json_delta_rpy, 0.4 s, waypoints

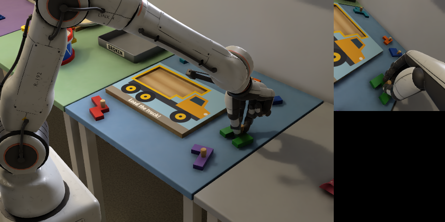R 624 -125 35, 0 0 -100, 92 39 0, 5, tips 22 52 176, 33 76 177, 9 81 178, -14 57 86, -30 57 77. Base. Camera -196 -945 870, 47 68 -56, 81 -59 -2

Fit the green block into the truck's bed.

{"arm": {"position": {"x": -0.8, "y": 24.6, "z": 49.6}, "rotation": {"roll": 0.0, "pitch": -0.1, "yaw": 5.9}, "grip": 0.00, "thumb": {"thumb_x": 0.0, "thumb_y": 8.4, "thumb_z": -2.4}, "index": {"index_x": -0.5, "index_y": -1.8, "index_z": -0.8}, "middle": {"middle_x": -1.0, "middle_y": -5.9, "middle_z": -1.9}, "ring": {"ring_x": -1.1, "ring_y": 1.0, "ring_z": -4.2}, "little": {"little_x": -0.6, "little_y": 1.8, "little_z": -4.6}}}
